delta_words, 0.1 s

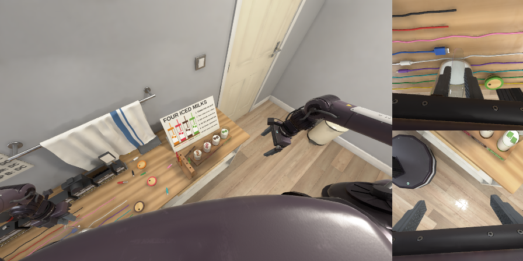R 353 583 329, -26 96 4, 17 0 99, 110. L -614 768 10, 11 97 -21, 89 -1 45, 22. Base. Camera 884, 0 82 58, 100 0 0

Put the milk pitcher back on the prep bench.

R right 0 L left 11 down 1 near 7 ccw 8 close 22 B500500500
